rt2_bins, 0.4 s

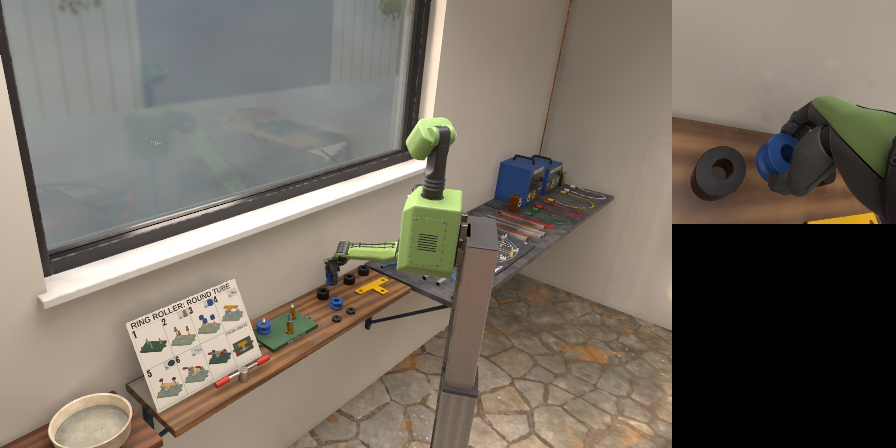R 455 -518 67, -2 -5 -100, 55 -84 3, 40, tips 15 20 124, 24 75 125, 6 76 125, -10 42 56. Base. Camera 9 1526 1243, 19 -90 -40, -97 -23 5

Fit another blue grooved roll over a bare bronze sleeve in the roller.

0 151 195 143 133 128 169 188 128 129 127 128 128 128 128 128 128 128 128 128 128 128 128
